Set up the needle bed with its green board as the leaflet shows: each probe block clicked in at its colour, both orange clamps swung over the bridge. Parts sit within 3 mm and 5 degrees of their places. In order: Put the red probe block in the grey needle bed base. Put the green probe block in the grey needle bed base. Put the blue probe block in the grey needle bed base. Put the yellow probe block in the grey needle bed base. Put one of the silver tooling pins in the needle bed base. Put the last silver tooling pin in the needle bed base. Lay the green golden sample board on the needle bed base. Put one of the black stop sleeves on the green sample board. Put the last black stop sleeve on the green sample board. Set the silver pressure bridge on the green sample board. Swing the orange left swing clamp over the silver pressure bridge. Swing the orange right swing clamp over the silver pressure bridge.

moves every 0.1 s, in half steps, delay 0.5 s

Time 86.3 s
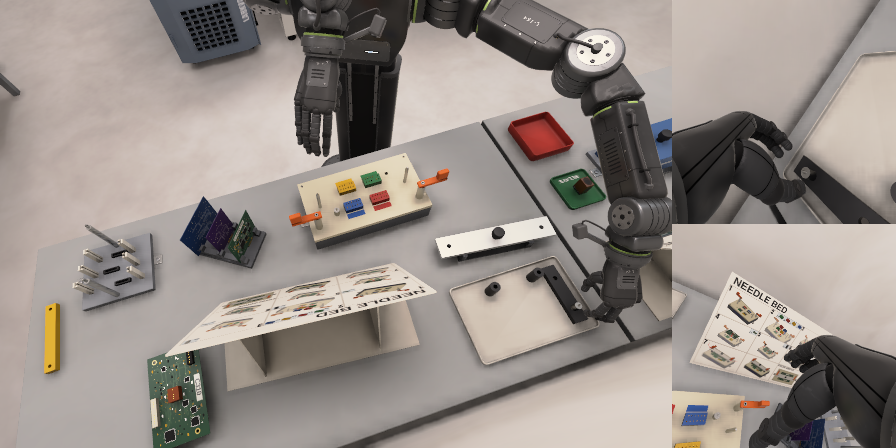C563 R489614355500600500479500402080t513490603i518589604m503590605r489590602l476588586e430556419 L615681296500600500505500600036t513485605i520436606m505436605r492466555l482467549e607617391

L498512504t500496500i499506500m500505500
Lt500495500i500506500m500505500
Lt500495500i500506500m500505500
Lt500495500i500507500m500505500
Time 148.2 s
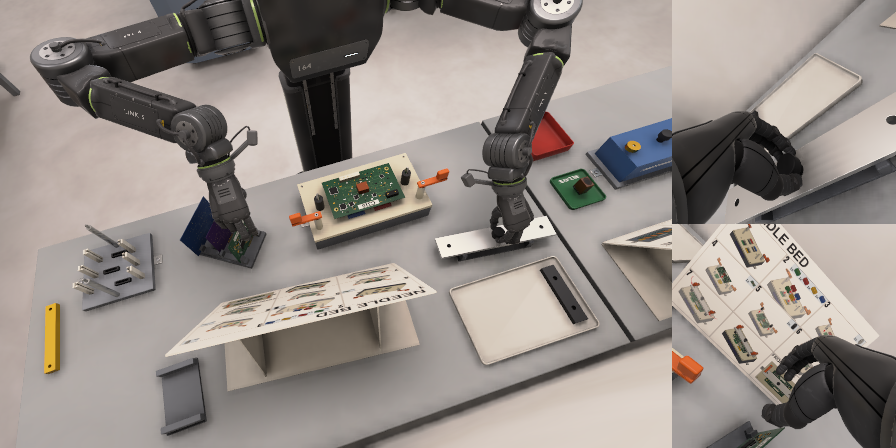C563 R445652330501600500531500405036t513515605i520564605m506564605r491534555l482533550e369603386 L580685337500600500463500593018t512477604i521447606m505446605r492467554l482467548e599616425

L499498503r500500498l500500498
L499488503
L499474503
L499452503r500499498l500499499
Re502500496 L499430503e504466507
L499404503e504454511
L497388502e502452508
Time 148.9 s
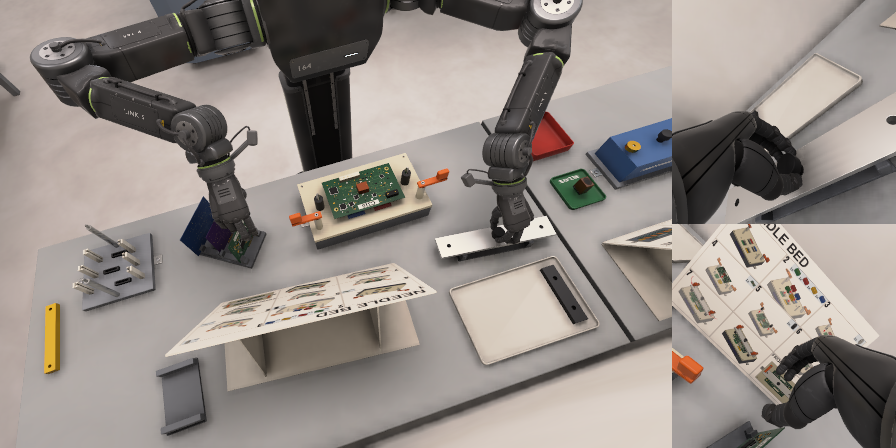C563 R445652330501600500531500405036t513515605i520564605m506564605r491534555l482533550e369603386 L580685337500600500463500593018t512477604i521447606m505446605r492467550l482467545e599616425

L487378505500498500500t502480493r499499499l500499499e500452507
L472376512500496500500e497450506
L444392523500496500500e493456500
L418414534500496500500e489458493
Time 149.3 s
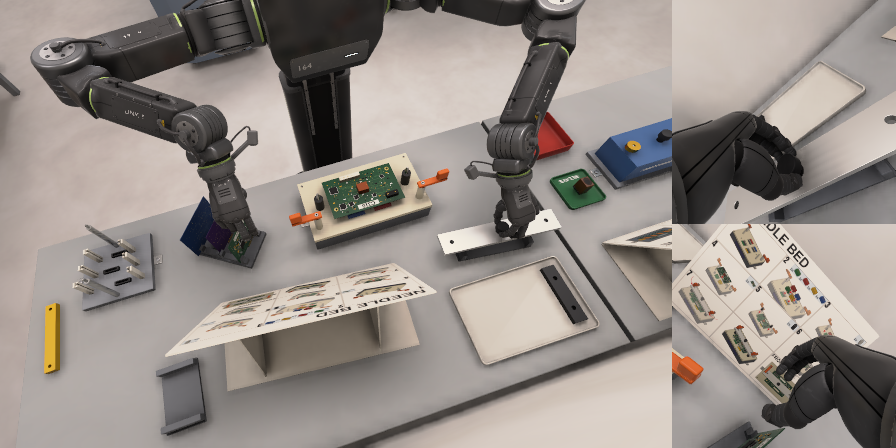C563 R445652330501600500531500405036t513515605i520564605m506564605r491534555l482533550e369603386 L580677337500600500463500593018t512478605i521448606m505446605r492466548l482466544e600613426

L395446542500496500500e483462482
L384472547500496500500r500499500e472450472
L378488548500496500500e461436465
L378496548500496500500e448422458
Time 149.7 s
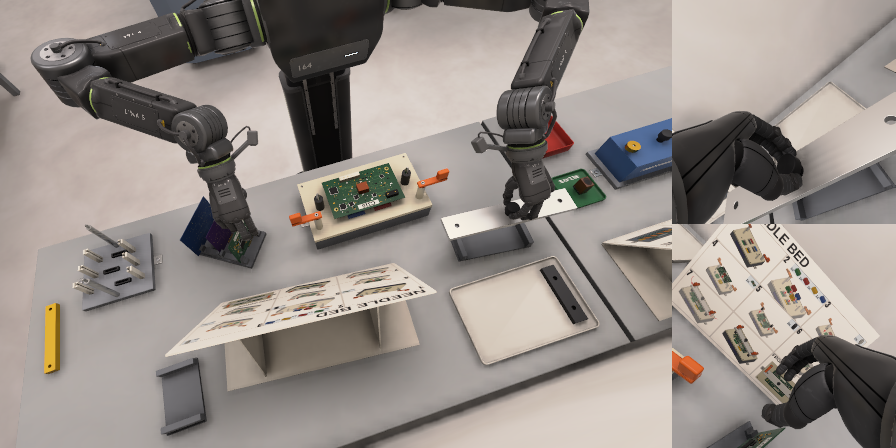C563 R445652330501600500531500405036t513515605i520564605m506564605r491534555l482533550e369604386 L577656338500600500462500592018t512477604i521448606m505446606r491465547l482465543e600604428

L379498550503494501500e432410454
L379498550e417408453
L379498550503496501500e406412453
L379498550500496500500e397422454
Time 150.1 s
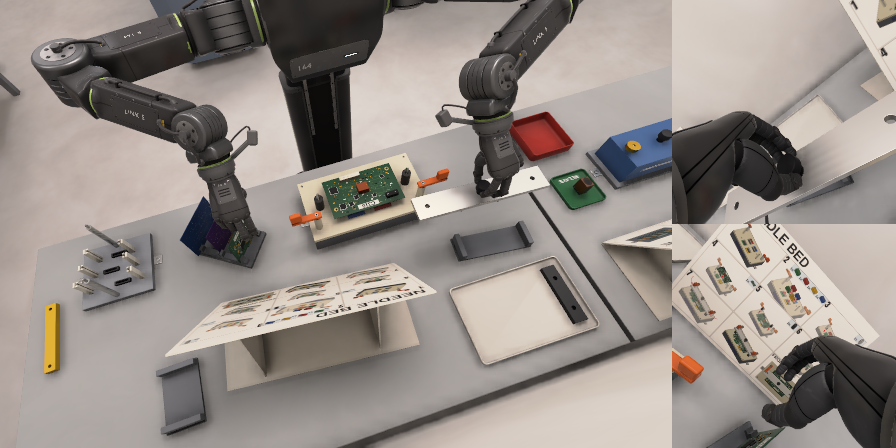C563 R445652330501600500531500405036t513515605i520564605m506564605r491534555l482533550e369604386 L559647345500600499459501591018t512477604i521448606m505446606r491465547l482465543e598596427

L380498552500494500500e387426457
L381500551e377432463
L393514546501496502500e379450466
L409530539e397478465
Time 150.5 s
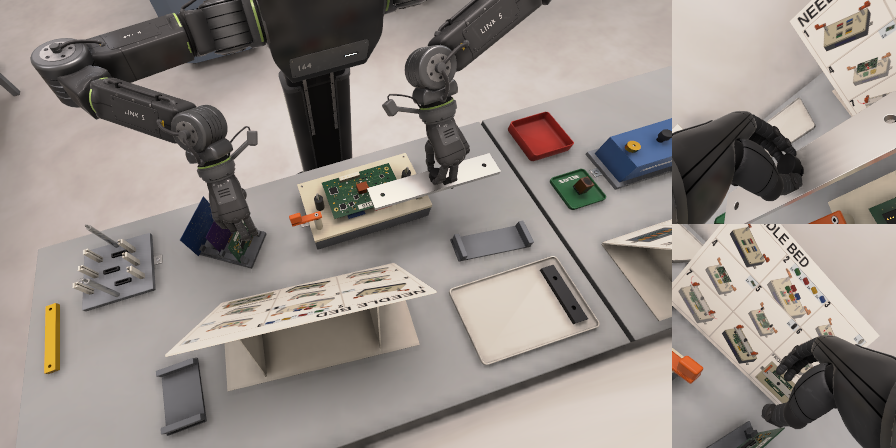C563 R445652330501600500531500405036t513515605i520564605m506564605r491534555l482533550e369604386 L537647353500600500457500590018t512477604i521448606m505446606r491464547l482465543e587581419

L435548528501498502500
R504498502 L462556518
L483554510
L496544505
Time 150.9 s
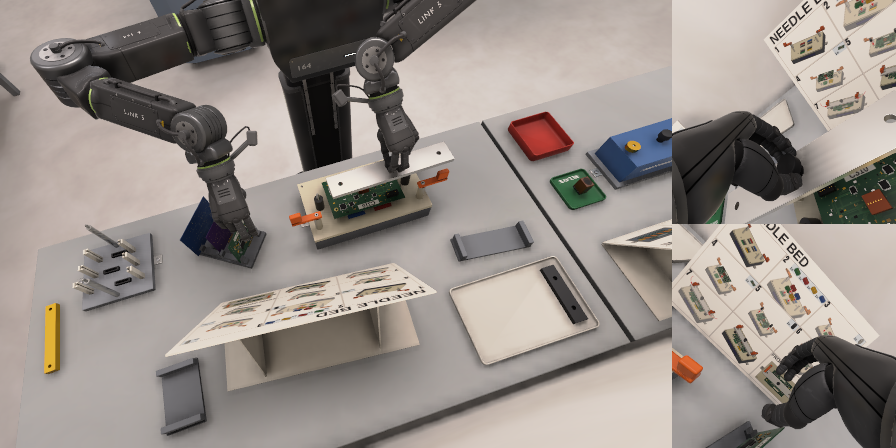C563 R445652330501600500531500405036t513515605i520564605m506564605r491534555l482533550e369604386 L515648362501600499454501589018t512477604i521448606m505446606r491464547l482465543e567567411

L500524504
L500508504500500500500i497512496
hold
hold
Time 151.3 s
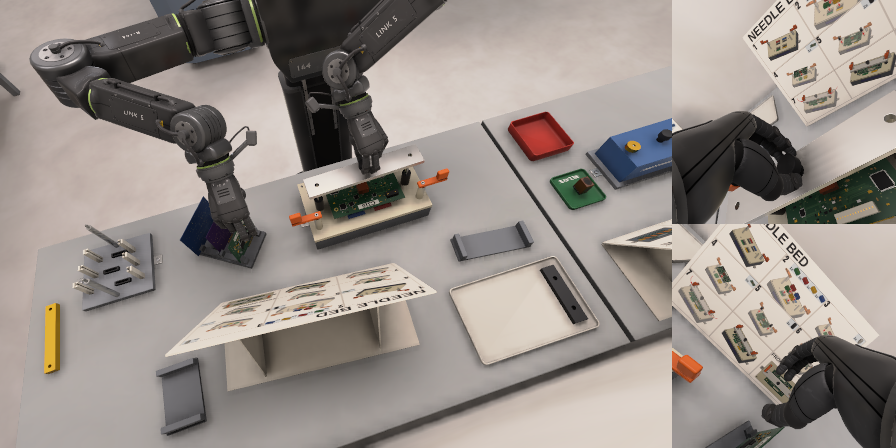C563 R445652330501600500531500405036t513515605i520564605m506564605r491534555l482533550e369604386 L504656366500600500453500588018t512477604i521448606m505446606r491464547l482465543e552566405

hold
hold
hold
hold
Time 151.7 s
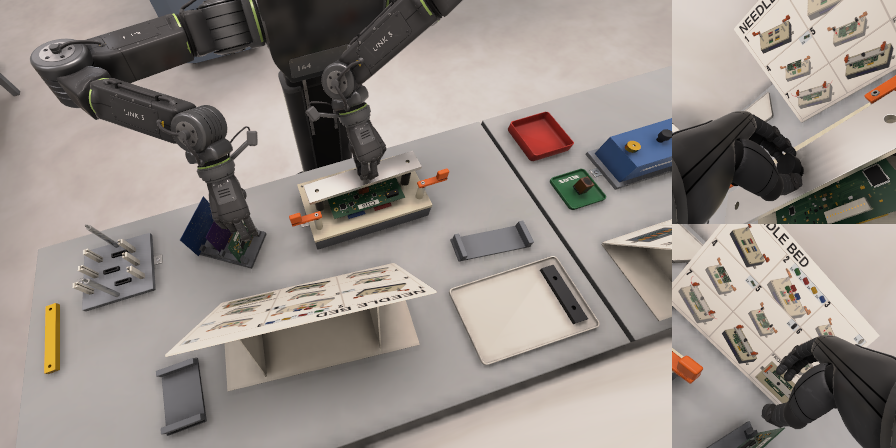C563 R445652330501600500531500405036t513515605i520564605m506564605r491534555l482533550e369604386 L503661366500600500453500588018t512477604i521448606m505446606r491464547l482465543e550570401

L502496503
hold
hold
L502498503496504500500
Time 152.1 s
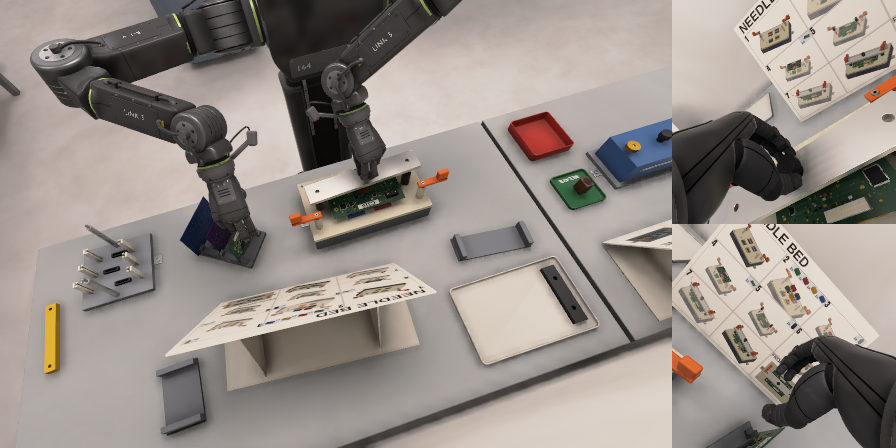C563 R445652330501600500531500405036t513515605i520564605m506564605r491534555l482533550e369604386 L503661366500600500453500588018t512477604i520447606m505446606r491464547l482465543e550570401

L502500503494510501500
L502502503494510501500
L502504503
L502504503
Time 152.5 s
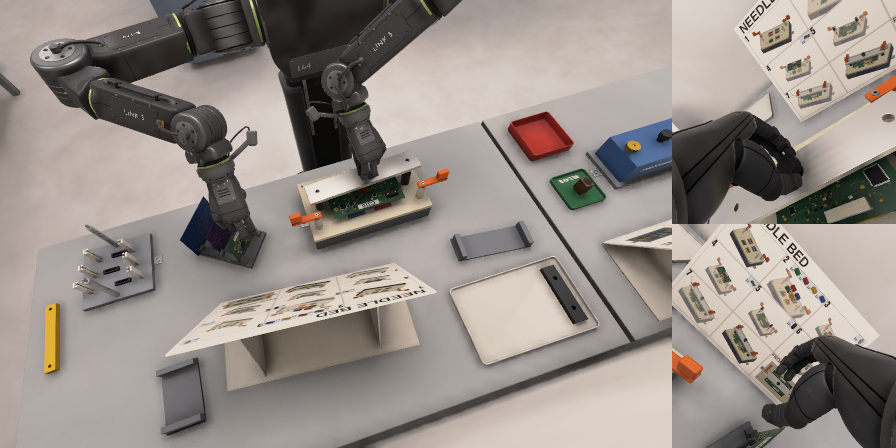C563 R445652330501600500531500405036t513515605i520564605m506564605r491534555l482533550e369604386 L504661366500600500453500588018t512477604i520447606m505446606r491464547l482465543e550570401

L500506504
L500508504
L502508503e493504495
L502506503e494502497
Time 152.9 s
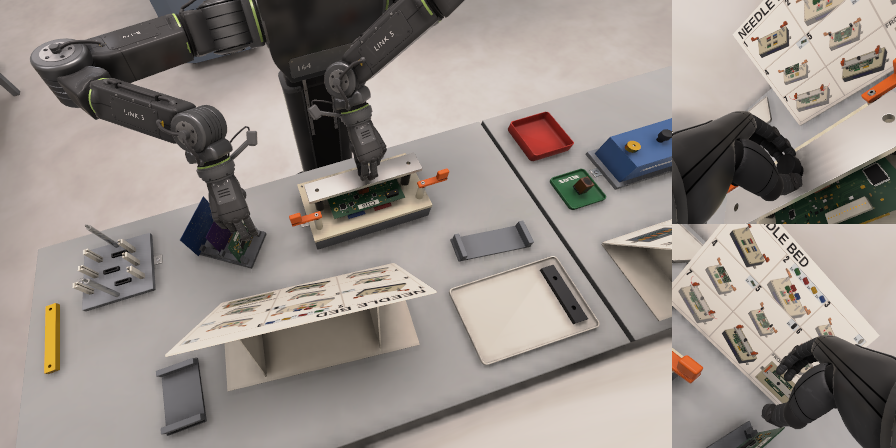C563 R445652330501600500531500405036t513515605i520564605m506564605r491534555l482533550e369604386 L504662366500600497457502590018t512477604i520447606m505446606r491464547l482465543e551570401

hold
hold
hold
L501506502t501481494
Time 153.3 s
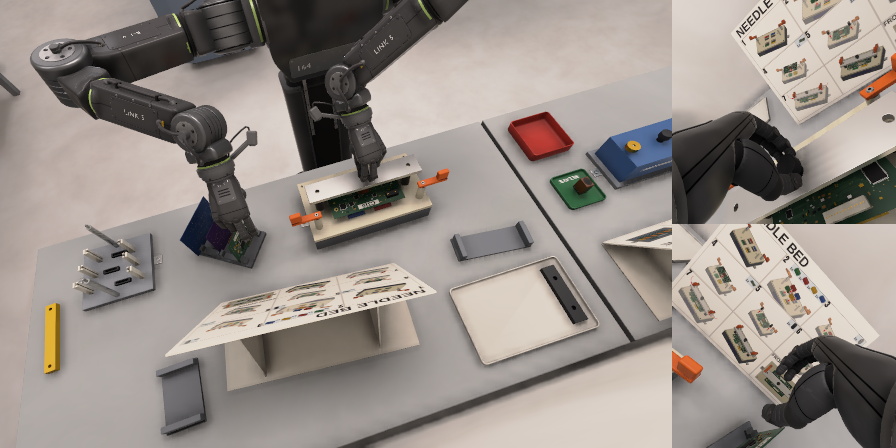C563 R445652330501600500531500405036t513515605i520564605m506564605r491534555l482533550e369604386 L504664366500600497457503590018t512477604i520447606m505446606r491464547l482465543e550571401

L501516502
L502520503
L502516503
hold
hold
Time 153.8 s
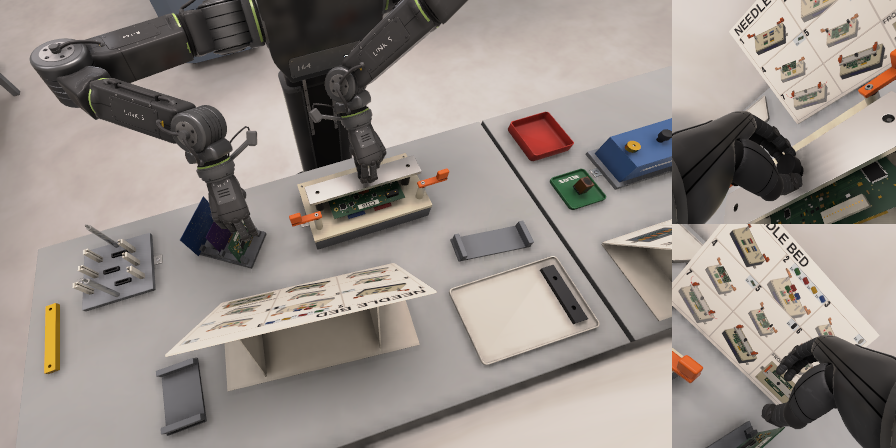C563 R445653330501600500531500405036t513515605i520564605m506564605r491534555l482533550e369604386 L504665366500600497457503590018t512477604i520447606m505446606r491464547l482465543e550571400

L502498503
hold
hold
L502500503t500490498i499506498m500505498
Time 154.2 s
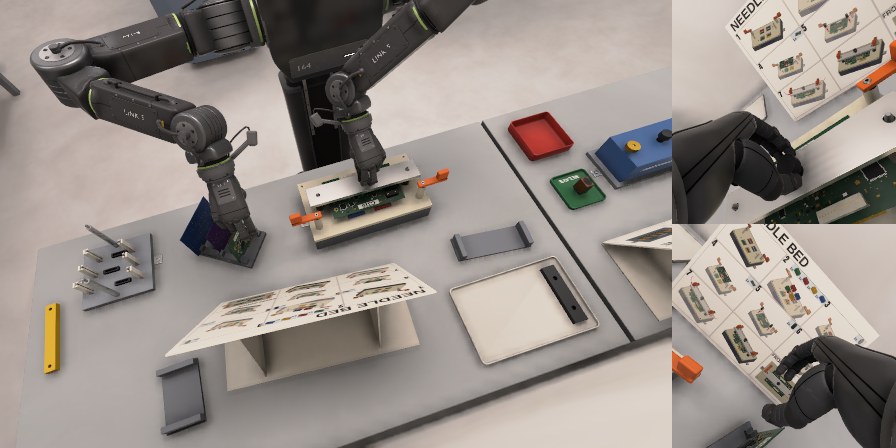C563 R445653330501600500531500405036t513515605i520564605m506564605r491534555l482533550e369604386 L504668366500600497457502590018t512477604i520448606m505446606r491464547l482465543e549574398

Lt500499500i500501500m500501500
Lt500501500i500499500m500499500
Lt500501500i500498500m500498500
Lt500502500i499498500m500498500
Lt500503500i499497500m500497500
Lt500508500i500489499m500492500r500500501l500500502
Li500489499m500492500r500502505l500501503
Lt500504500i501493499l500502505
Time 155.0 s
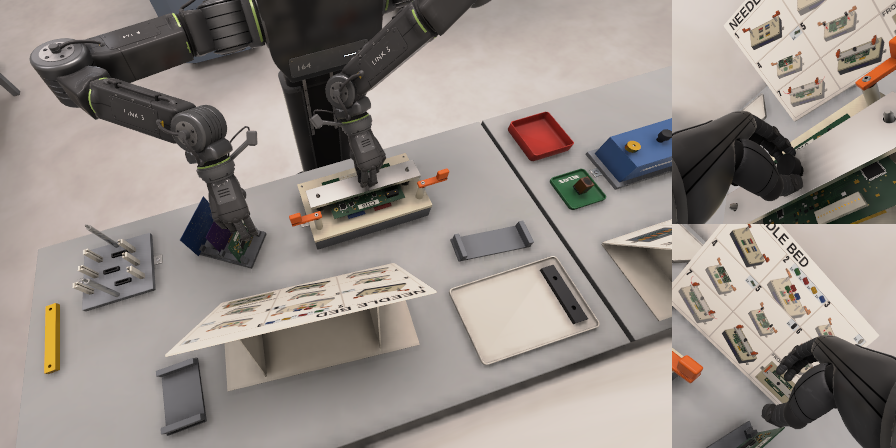C563 R445652330501600500531499405036t513515605i520564605m506564605r491534555l482533550e369604386 L504669366500600497457503590021t512479605i520446606m505445606r491464547l482465543e549574398

L501498502r500501503
Lm501499499r500500502l500500503
Lr500500502l500500501
Ll501500501
Lr500500502l501500501
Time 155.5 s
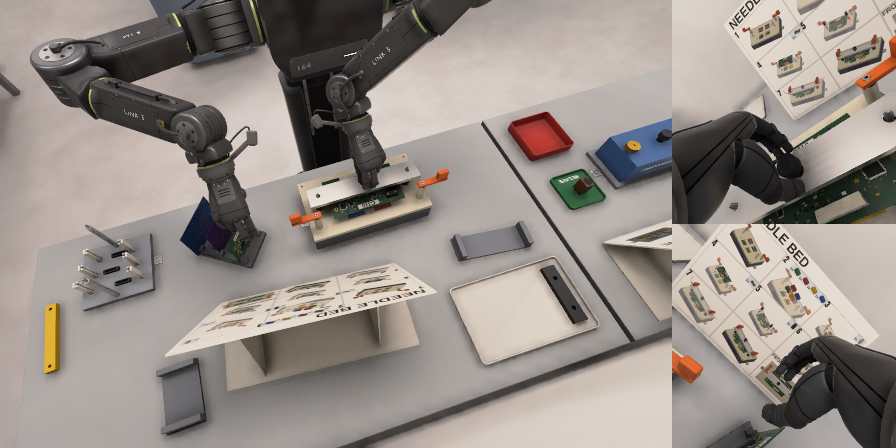C563 R445652330501600500531500405036t513515605i520564605m506564605r491534555l482533550e369604386 L504669366500600497457503590036t512485605i520437606m505438606r492465549l482465544e549574398

Lr500500502
Ll500500501
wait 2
R510502506500488500500t500494500i500506500m500505500 L504474502t501505500i500495500m500494500
R517506506500476500500t500493500i500507500m500507500 L511452503
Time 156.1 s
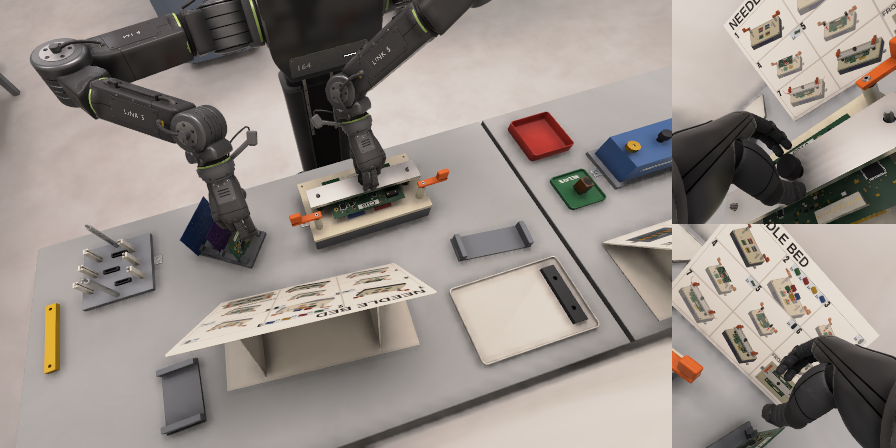C563 R445652330501600500531500405036t513515605i520564605m506564605r491534555l482533550e369604386 L504669366500600497457503590039t512486605i520435605m506435605r492466554l482467549e549574398

R521508509500464500500 L530444503500512500500t500505500i500495500
R518506508500460500500e500498500 L548454502500524500500e585488543
R518504508500458500500 L558474501500534500500e600504544
R520504507500458500500 L558488501500540500500
R517506506500458500500 L557496502502542499500
R516506507499456498500 L552498502502544499500e588520553
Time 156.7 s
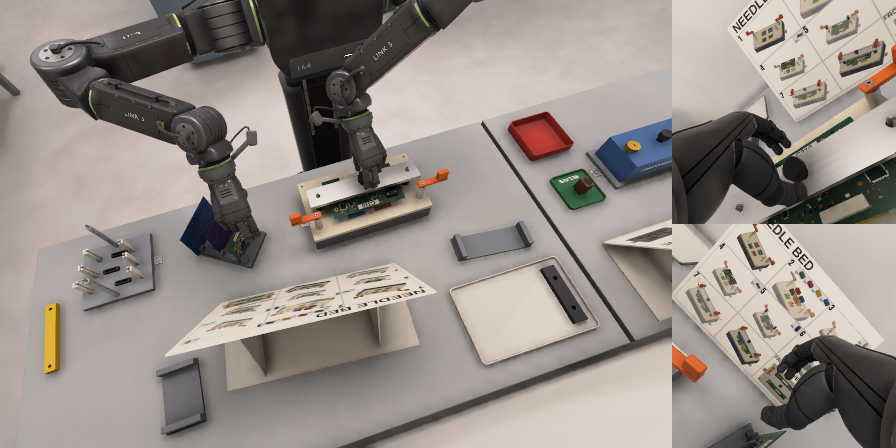C563 R446653330501600500537500407044t513511605i520568605m506568605r491534555l482533550e369604386 L504665366500600497457503590046t513489605i520432605m506431605r492466555l482467550e550572400

R514506508499456498500 L552498502501544497500e597540555
R516506507500456500500 L552500502500544500500e601556559
R517506506500458500500 L557500502500544500500e596562565
R517506506500458500500 L557500502500544500500e586560568
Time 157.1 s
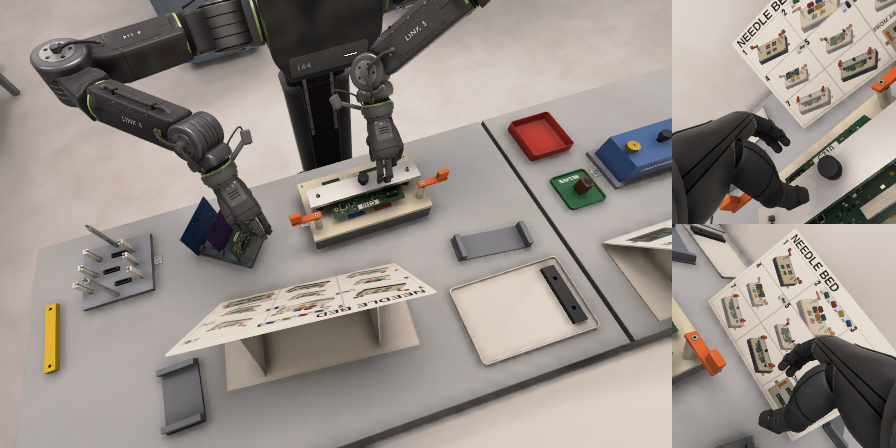C563 R449654331500600500556500417049t513508605i520570605m506571605r491534555l482533550e369604386 L512659366499600497471502596050t512492605i520429605m506429605r492466555l482467550e566571408

R516508507500458500500 L556498500499544498500e571558567
R516506507500456500500 L554498501501544497500e560556563
R516508507500456500500 L552500502502546499500e549550560
R515510505499456498500 L554500501502546499500e541548555
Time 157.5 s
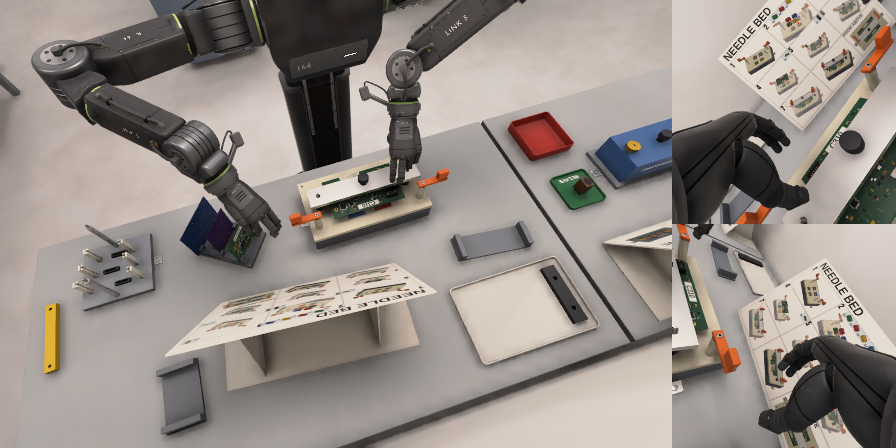C563 R452656332501600500579500438049t513508605i520570605m506571605r491534555l482533550e370604385 L522659366499600498502502600050t512492605i520429605m506429605r492466555l482467550e583576418

R513512506499458498500 L554498501500544500500e533544548
R510514506500458500500 L554498501499544498500
R510520506500460500500 L552498502500546500500
R510528506500464500500 L551498500500546500500
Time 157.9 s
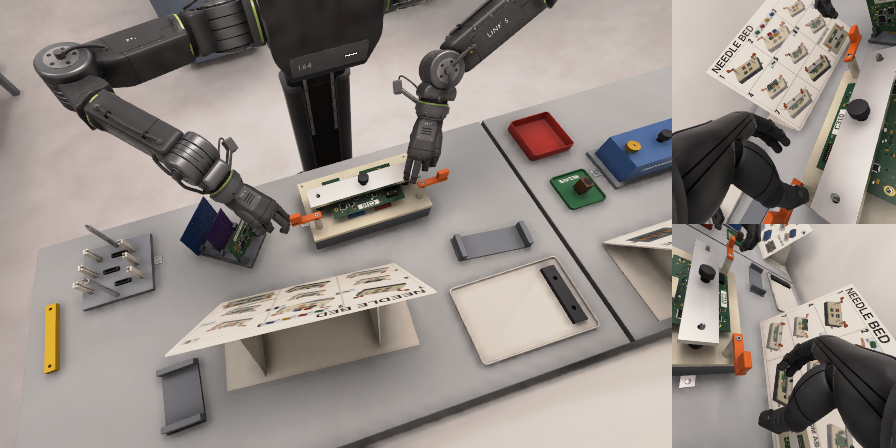C563 R455657333500600500592500461049t513508605i520570605m506571605r491534555l482533550e372604382 L532659366499600499529501596050t512492605i520429605m506429605r492466555l482467550e597587430

R509534504500478500500 L551498500500546500500
R505534504 L553502499499544498500
R502522503 L554516501499538498500
L549532501501532497500
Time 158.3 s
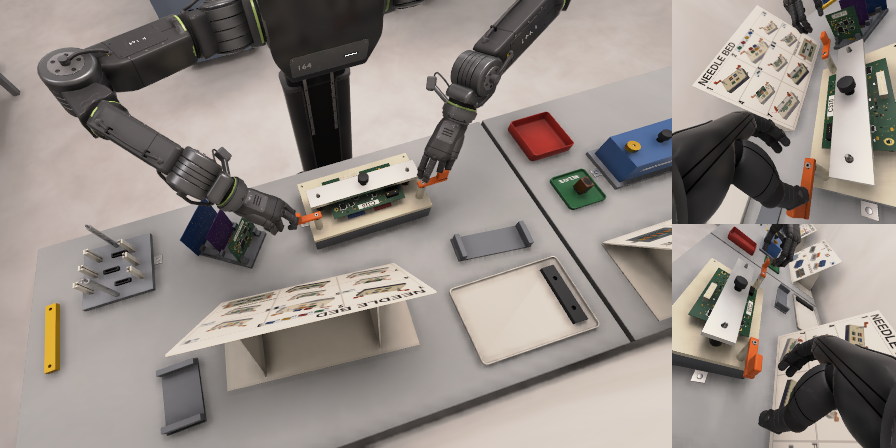C563 R458660334501600500599499487049t513508605i520570605m506571605r491534555l482533550e375604378 L542659366499600500554501584050t512492605i520429605m506429605r492466555l482467550e603595439

L536540502502520499500
L520538502
L505526501
L499512503
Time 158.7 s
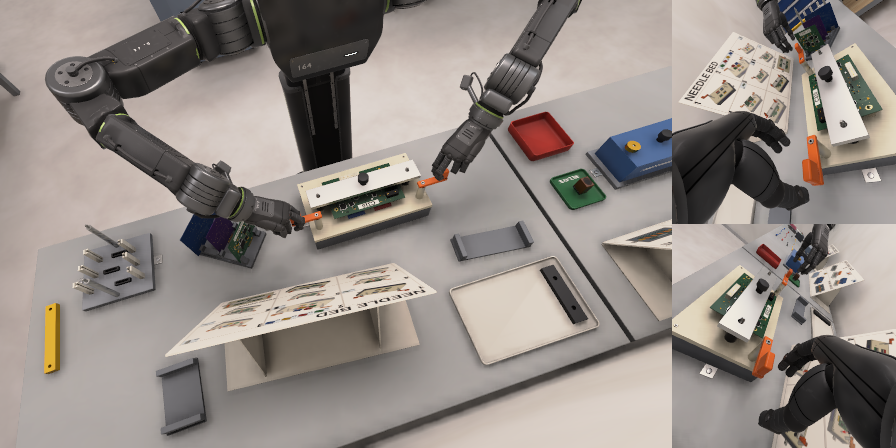C563 R459665334500600501600499504049t513508605i520570605m506571605r491534555l482533550e379606375 L552659365499600500576501566050t512492605i520429605m506429605r492466555l482467550e605600443

hold
hold
hold
hold
